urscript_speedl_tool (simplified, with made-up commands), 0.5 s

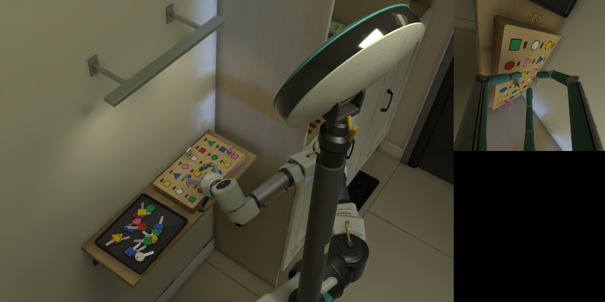R -59 1429 1166, -35 60 72, -42 -78 45, 39, tips 0 -26 200, 22 13 200, -23 14 200. Base. Camera 1514, 2 74 67, 100 -3 0

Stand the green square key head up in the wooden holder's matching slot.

speedl(in_tool([0.171, -0.002, -0.075, 0.49, 0.24, -1.93]), a=5)
rq_move(199)
set_thumb([0.000, 0.000, 0.000])
set_index([0.000, 0.000, 0.000])
set_middle([0.000, 0.000, 0.000])
set_base([0.000, 0.000, 0.000])
